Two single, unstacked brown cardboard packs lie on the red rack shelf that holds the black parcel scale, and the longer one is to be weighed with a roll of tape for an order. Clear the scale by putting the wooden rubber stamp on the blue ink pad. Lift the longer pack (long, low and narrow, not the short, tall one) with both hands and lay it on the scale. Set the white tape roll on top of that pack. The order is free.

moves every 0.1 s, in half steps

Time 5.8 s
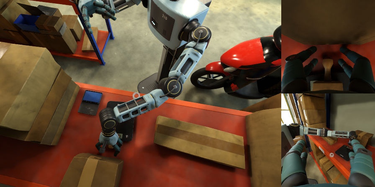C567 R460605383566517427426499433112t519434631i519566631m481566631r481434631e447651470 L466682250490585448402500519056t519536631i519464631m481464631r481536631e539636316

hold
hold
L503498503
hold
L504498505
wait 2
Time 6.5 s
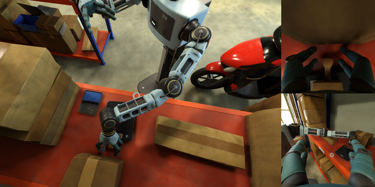C567 R460605383566517427426499433112t519434631i519566631m481566631r481434631e447651470 L466682250490584447402500519056t519536631i519464631m481464631r481536631e539637316

hold
L505498503502498499500t500494500i500506500m500506500r500494500
L504500501t500488500i500512500m500512500r500488500
Lt500488500i500512500m500512500r500488500
Lt500489500i500512500m500512500r500488500
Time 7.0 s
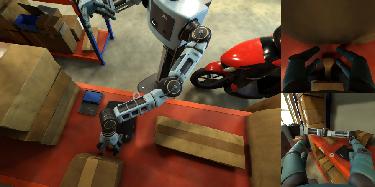C567 R460605383566517427426499433112t519434631i519566631m481566631r481434631e447651470 L466682250491585448402500518037t519526631i519473631m481473631r481527631e538636316

L503498503t500496500i500507499m500507499r500493499
Lt500486495i500522492m500522492r500478492
Lt500496499i500507498m500507498r500493498
Lt500487495i500520491m500524490r500476490
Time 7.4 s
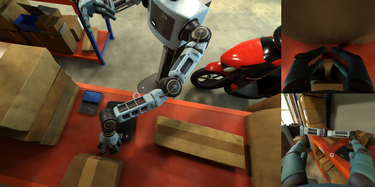C567 R460605383566517427426499433112t519434631i519566631m481566631r481434631e447651470 L466682250491585448402500518010t519515628i519489627m481480630r481520630e538636317

L504490505t500482491i500526484m500537479r500463479
L504468507t500485493i500522488m500534482r500466482
L506444515t500511505i500483507m500500501r500500501
L507426523i500481508
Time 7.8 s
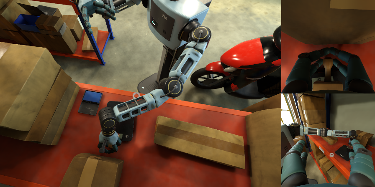C567 R460605383566517427426499433112t519434631i519566631m481566631r481434631e447651470 L466679250491585448402500518000t519510627i519497624m481480630r481520630e539635316

L509420533
L511422545i500491503
L513428550500500500500m500503500r500497500
L511434551
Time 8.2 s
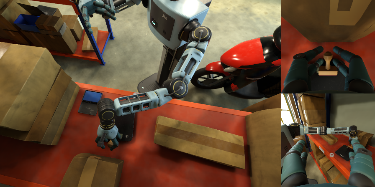C567 R460605383566517427426499433112t519434631i519566631m481566631r481434631e447651470 L467666256490585448402500518023t519519631i519481631m481480631r481520631e543633313

L510444541m500501500r500499500
L506464527
hold
hold
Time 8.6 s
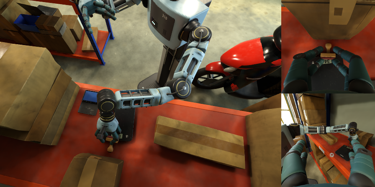C567 R460605383566517427426499433112t519434631i519566631m481566631r481434631e447651470 L468659261490585448402500518023t519519631i519480631m481481631r481519631e545632312

L503498503
hold
hold
L502512499t500504500i500497500m500496500r500504500
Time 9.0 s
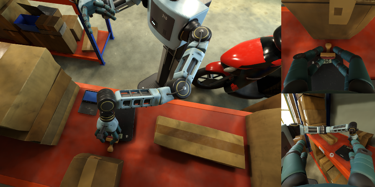C567 R460605383566517427426499433112t519434631i519566631m481566631r481434631e447651470 L468659262490585448402500518023t519519631i519480631m481481631r481519631e545632312

L501526496t500516500i500485500m500484500r500516500
L500542492500502500500t500527500i500473500m500473500r500527500
L499548490t500525500i500474500m500473500r500527500
L500552487
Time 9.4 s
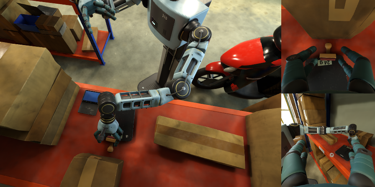C567 R460605383566517427426499433112t519434631i519566631m481566631r481434631e447651470 L468665260490585448402500519069t519544631i519459632m481459632r481541632e545633312

L501552489498502501500m500491499r500509499
L502550491
L502544493i500498500
L503538495500502500500
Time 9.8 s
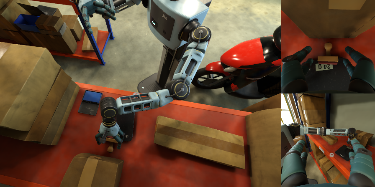C567 R460605383566517427426499433112t519434631i519566631m481566631r481434631e447651470 L468673258490585448402500519083t519550631i519451631m481450631r481550631e546636312

L501530498
L502520499
hold
hold
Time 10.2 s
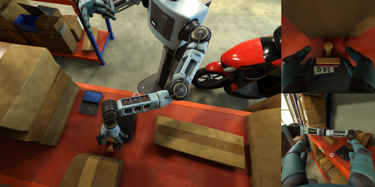C567 R460605383566517427426499433112t519434631i519566631m481566631r481434631e447651470 L468677258490585448402500520083t519550631i519450631m481450631r481550631e546638313

hold
hold
L503500503t500488500i500511500m500512500r500488500
L503502503500498500500
Lt500489500i500511500m500512500r500488500
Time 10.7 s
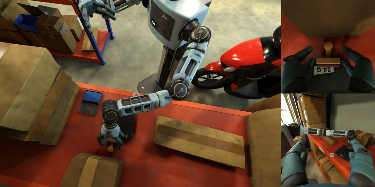C567 R460605383566517427426499433112t519434631i519566631m481566631r481434631e447651470 L468678258490585448402500520068t519541631i519457631m481458631r481542631e546638313

Li500504500m500505500r500495500
Li500504500m500503500r500497500
Lt500495499i500508499m500509499r500491499
Lt500489498i500518497m500519497r500481497
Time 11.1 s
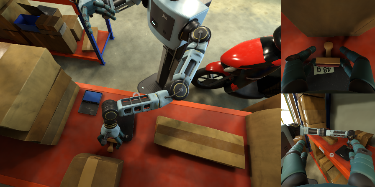C567 R460605383566517427426499433112t519434631i519566631m481566631r481434631e447651470 L468678258490585448402500519056t519535631i519463631m481462631r481538631e545638313

Lt500501500i500501500m500502500r500498500
L503494503498500501500
L502484508492500502500t500506501i500492501
L504472513487500504500
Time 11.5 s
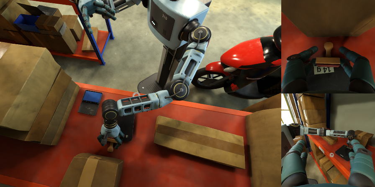C567 R460605383566517427426499433112t519434631i519566631m481566631r481434631e447651470 L468677258490584447402500519053t519536631i519466631m481462631r481538631e546638313

L506460519479502506500m500503500r500497500
L506456521477502507500
L507460519478500504500r500496500
L504470515484500503500m500504500
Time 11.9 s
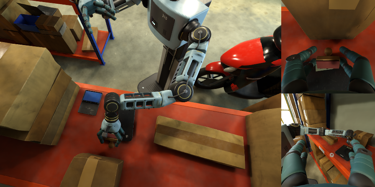C567 R460605383566517427426499433112t519434631i519566631m481566631r481434631e447651470 L468671260487577438402499520055t519536631i519464631m481462631r481538631e550638311

Le503492497
L502492506496500501500m500505500r500496500
hold
Lr500495499
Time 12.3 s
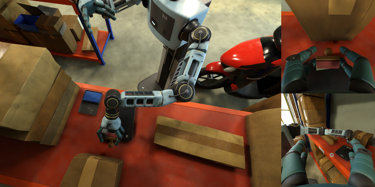C567 R460605383566517427426499433112t519434631i519566631m481566631r481434631e447652470 L468669261486574434402499520055t519536631i519464631m481463631r481538631e551637310

L503498503
L504496505m500505499r500494499
L504482515500502500500m500506499
L506464529502504499500
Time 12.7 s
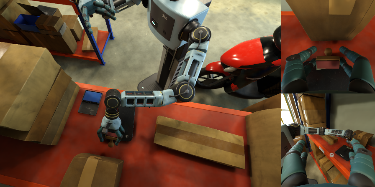C567 R460605383566517427426499433112t519434631i519566631m481566631r481434631e447652470 L468668262486574435402499520055t519536631i519464631m481463631r481537631e552637310

L510462557508514498500r500494500
L516474585513524494500
L521490607517534493500m500507500
L521502615519538493500r500493500
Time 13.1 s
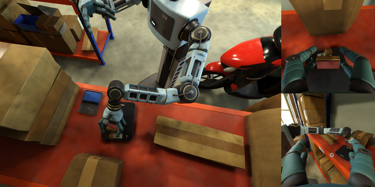C567 R460605383566517427426499433112t519434631i519566631m481566631r481434631e447652470 L470664273481578440405500531055t519536631i519464631m481463631r481537631e556636308

L521516607519536493500
L521530594518532491500m500507499
L521542571516524491500
L519548553514518492500r500492499
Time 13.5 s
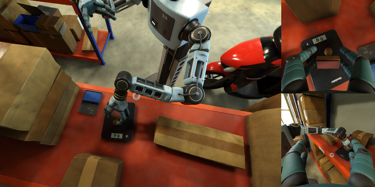C567 R460605383566517427426499433112t519434631i519566631m481566631r481434631e447652470 L473668289474584452412500548055t519536631i519464631m481463631r481537631e562638307

L517548537511512495500m500507499
L516544527
L512538519m500508499r500492499
L511532516
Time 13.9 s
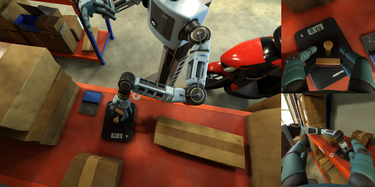C567 R460605383566517427426499433112t519434631i519566631m481566631r481434631e447652470 L475675294474586457415500552055t519536631i519464631m481463631r481537631e565640307

L507520510r500492499
Lm500509500
Lr500491499
hold
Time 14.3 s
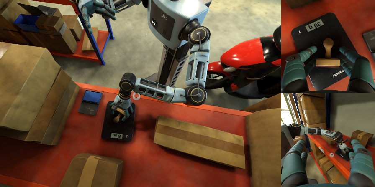C567 R460605383566517427426499433112t519434631i519566631m481566631r481434631e447652470 L476678295474586457415500552055t519536631i519464631m481463631r481537631e566641308

hold
hold
Lm500510499
L501500502
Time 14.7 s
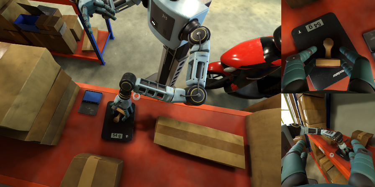C567 R460605383566517427426499433112t519434631i519566631m481566631r481434631e447652470 L476678295474587457415500552055t519536631i519464631m481463631r481537631e566641308

L500500500r500490499
hold
hold
hold
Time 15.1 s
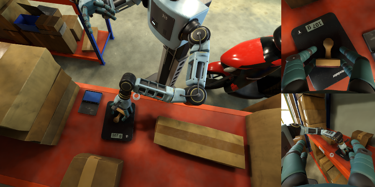C567 R460605383566517427426499433112t519434631i519566631m481566631r481434631e447652470 L476678295474587457415500552055t519536631i519464631m481463631r481537631e565641308

Lt500509500i500491500m500501500r500499500
Lm500499500r500501500
L502498501i500492500m500498500r500503500
Lm500497500r500503500
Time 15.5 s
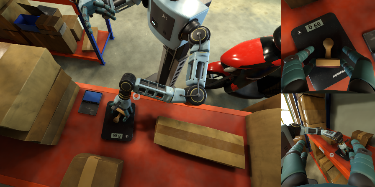C567 R460605383566517427426499433112t519434631i519566631m481566631r481434631e447652470 L476678295474587457415500552071t519544631i519457631m481461631r481539631e565641308

Lm500496500r500504500
Lm500495500r500505500
Lm500495500
Lr500503500
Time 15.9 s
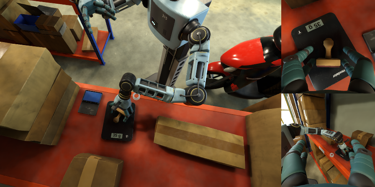C567 R460605383566517427426499433112t519434631i519566631m481566631r481434631e447652470 L476678295474587457415500552073t519545631i519455631m481457631r481543631e566641308

L498498494
L489496482502502499500
L480494466r500501500
L473496458504502499500
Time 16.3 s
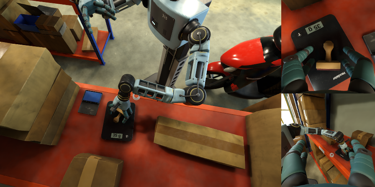C567 R460605383566517427426499433112t519434631i519566631m481566631r481434631e447652470 L475678292474587458415500553073t519545631i519455631m481455631r481544631e564641308

L472498454504502499500
L473500456
L479502464502502499500
L488500479
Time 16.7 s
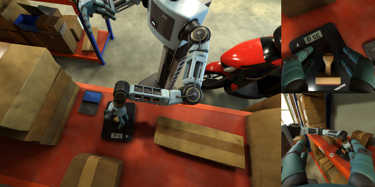C567 R460605383566517427426499433112t519434631i519566631m481566631r481434631e447652470 L470678285475588460415500553073t519545631i519455631m481455631r481545631e560640308

L495500491500500500500
hold
hold
hold
L502500501t500495500i500504500m500504500r500496500
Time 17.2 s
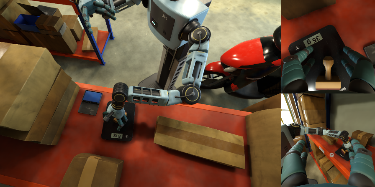C567 R460605383566517427426499433112t519434631i519566631m481566631r481434631e447652470 L469678284475588460415500553073t519545631i519455631m481455631r481545631e559640309

L502502501t500488500i500512500m500511500r500488500
Lt500488500m500511500
Lt500488500i500512500m500511500r500488500
Lt500488500i500512500m500512500r500488500
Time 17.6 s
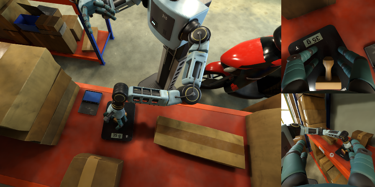C567 R460605383566517427426499433112t519434631i519566631m481566631r481434631e447652470 L469679284475588460415500553046t519530631i519468631m481467631r481532631e559640309

Lt500488500i500512500m500512500r500488500
Lt500495500i500511500m500512500r500489500
Lt500495500i500506500m500506500r500494500
Lt500499499i500502499m500502499r500498499
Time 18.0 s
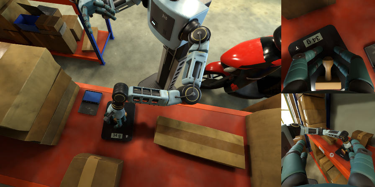C567 R460605383566517427426499433112t519434631i519566631m481566631r481434631e447652470 L469679284475588460415500553026t519521631i519479631m481478632r481522632e559640309

L501498504t500495499i500506498m500506498r500494498
Lt500493498i500511496m500512496r500488496
L501496504499498498500t500490497i500515495m500516494r500484494
L501482504
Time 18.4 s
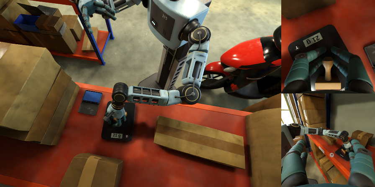C567 R460605383566517427426499433112t519434631i519566631m481566631r481434631e447652470 L469679284475588460415500553006t519512628i519490627m481479631r481520630e559640309

L501464502t500505502i500493503m500502501r500499501
L501448502m500502501
L502436501r500498501
L503430503m500504500
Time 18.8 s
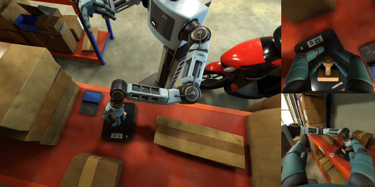C567 R460605383566517427426499433112t519434631i519566631m481566631r481434631e447652470 L469671284476588460415501553020t519519631i519482631m481478632r481522632e558638308

L503430503m500504499r500496499
L501436502
L501444502m500505498r500495498
L501462502
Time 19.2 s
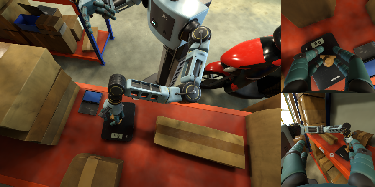C567 R460605383566517427426499433112t519434631i519566631m481566631r481434631e447652470 L469661284476588460415500553022t519519631i519481631m481479632r481521632e556634308

Lm500505498r500495498
Lm500506498r500494498
hold
hold
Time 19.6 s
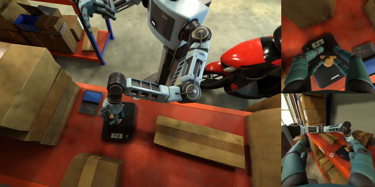C567 R460605383566517427426499433112t519434631i519566631m481566631r481434631e447652470 L469659284476588460415501553022t519519631i519481631m481479631r481521631e556633308

Lr500493498
Lm500507498
Lr500492498
L496498507498500501500
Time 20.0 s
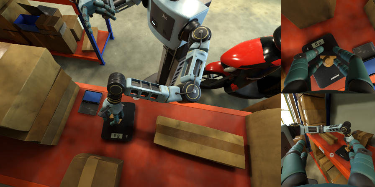C567 R460605383566517427426499433112t519434631i519566631m481566631r481434631e447652470 L469659284476588460415501553022t519519631i519481631m481479631r481521631e556633308

L483498520m500508498
L465498537496498501500r500492498
L445500555497494503500r500491498
L431500570495494504500m500509498
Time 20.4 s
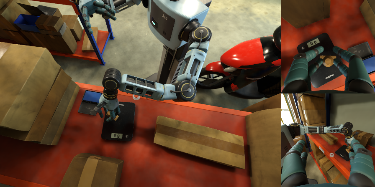C567 R460605383566517427426499433112t519434631i519566631m481566631r481434631e447652470 L463659290476588458414501551022t519519631i519481631m481479631r481521631e551633309

L421500579495492504500
L416498585495492504500r500491498
L414498585495492504500m500510497r500490497
L416500585495494504500
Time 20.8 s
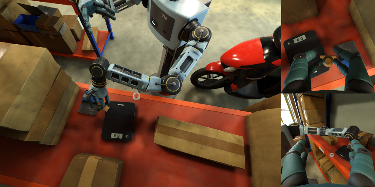C567 R460605383566517427426499433112t519434631i519566631m481566631r481434631e447651470 L449659303477586455412501547022t519519631i519481631m481479632r481521632e537632316

L418502582495494504500
L423506581495494504500m500511497
L426510576495494504500r500489497e426478576
L437516564495494504500
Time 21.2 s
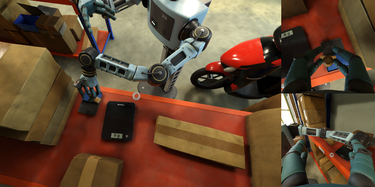C567 R460605383566517427426499433112t519434631i519566631m481566631r481434631e447651470 L436661315478585452410501544022t519519631i519481631m481479632r481521632e524630328

L450518550m500511496
L468516534497496503500m500512496
L485508519r500488496
hold
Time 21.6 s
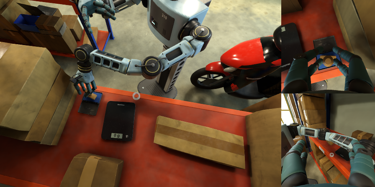C567 R460605383566517427426499433112t519434631i519566631m481566631r481434631e447651470 L430663321478583449409501542022t519519631i519481631m481480631r481521632e517628336

Lm500512496
Lr500487496
hold
Lm500513496
hold
Lr500486495
L506500498m500513495
hold
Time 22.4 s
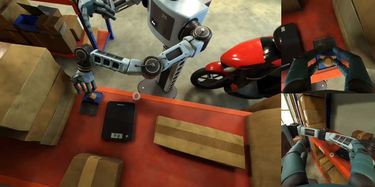C567 R460605383566517427426499433112t519434631i519566631m481566631r481434631e447651470 L430663321478583449409501542022t519519631i519481631m481479631r481520631e517628336

Lm500514495
Lr500486495
hold
Lm500515495
Lr500485495
L502504501
L501512504
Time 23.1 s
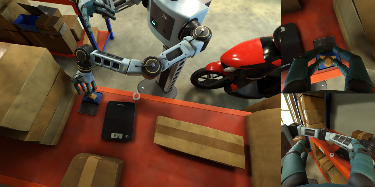C567 R460605383566517427426499433112t519434631i519566631m481566631r481434631e447651470 L430664321478583449409501542022t519519631i519481631m481479631r481520631e517628336

L501518504m500516495
L501518504r500485494
hold
L502506501r500484494
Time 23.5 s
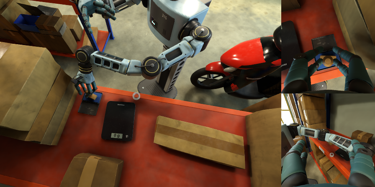C567 R460605383566517427426499433112t519434631i519566631m481566631r481434631e447651470 L429666321478583449409501542022t519519631i519481631m481479631r481520631e517629337

hold
Lm500517494
hold
hold
Lt500512500i500487500m500505497r500496497
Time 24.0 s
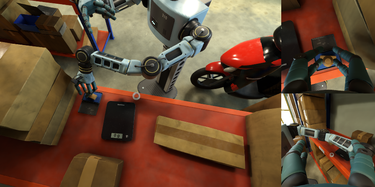C567 R460605383566517427426499433112t519434631i519566631m481566631r481434631e447651470 L429667321478583449409501542022t519519631i519481631m481479631r481520631e517629337

Lt500524500i500476500m500490499r500511499
Lt500524500i500476500m500484500r500517500
Lm500480500r500520500
Lm500483500r500517500
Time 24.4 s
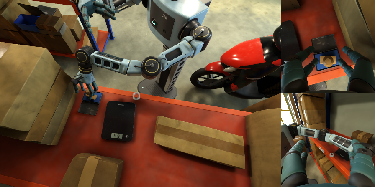C567 R460605383566517427426499433112t519434631i519566631m481566631r481434631e447651470 L429667321478583449409501542071t519544631i519457631m481464631r481537631e517629337

Lm500489500r500511500
Lm500494500
hold
hold
L504496501
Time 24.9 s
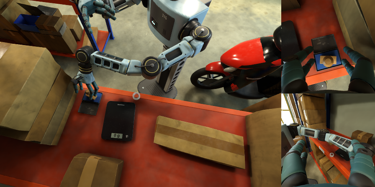C567 R460605383566517427426499433112t519434631i519566631m481566631r481434631e447651470 L429667321478583449409501542074t519545631i519455631m481456631r481545631e517629337

L506484498
L507462496
L512436492
L518416489
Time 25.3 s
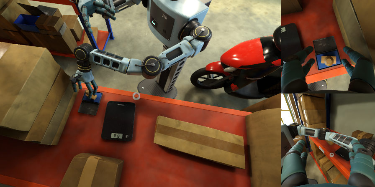C567 R460605383566517427426499433112t519434631i519566631m481566631r481434631e447651470 L430660320478583449409501542074t519545631i519455631m481456631r481545631e517627336

L540424480500502500500
L571454471500506500500
L603490466500506500500e583510405
L624520468502508499500
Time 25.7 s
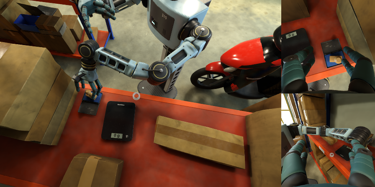C567 R460605383566516427426499433112t519434631i519566631m481566631r481434631e447651470 L440653316475583450410500544074t519545631i519455631m481456631r481545631e524625327

L634536480502508499500
L634544496503508497500
L632546512501508498500
L629548523503508497500
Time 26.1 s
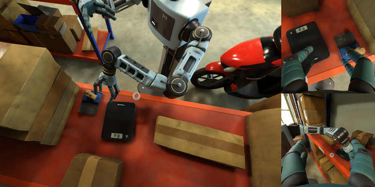C567 R460605383566517427426499433112t519434631i519566631m481566631r481434631e447651470 L461660315473583452413500549074t519545631i519455631m481456631r481545631e542630313

L629548527501508498500
L629550527503506497500
L629550527503506497500
L627550528503506497500
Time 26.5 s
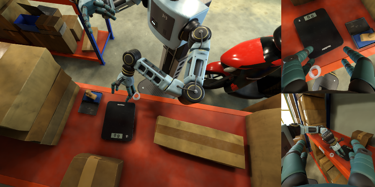C567 R460605383566517427426499433112t519434631i519566631m481566631r481434631e447651470 L481667320471584454415499552074t519545631i519455631m481456631r481545631e560634307

L616544527501508498500
L597538524501506498500
L570526517501504498500
L539516512
